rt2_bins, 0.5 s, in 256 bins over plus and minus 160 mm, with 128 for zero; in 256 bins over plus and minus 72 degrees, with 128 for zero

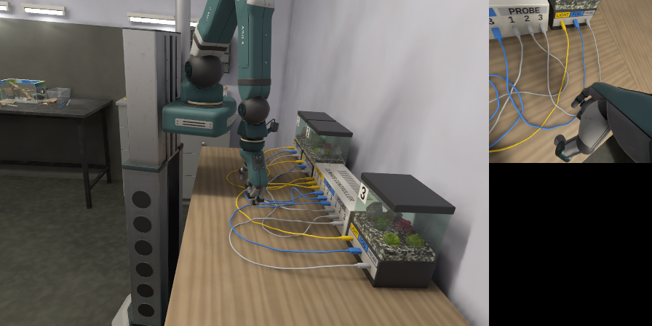R 236 -188 102, -31 48 -82, 45 -69 -57, 41, tips 15 8 117, 15 86 118, 6 44 74. Base. Camera 284 -1005 491, -7 93 -35, 99 11 8

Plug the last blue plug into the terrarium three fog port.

0 126 129 128 128 128 127 146 128 128 128 128 128 128 128 128 128 128 128 128
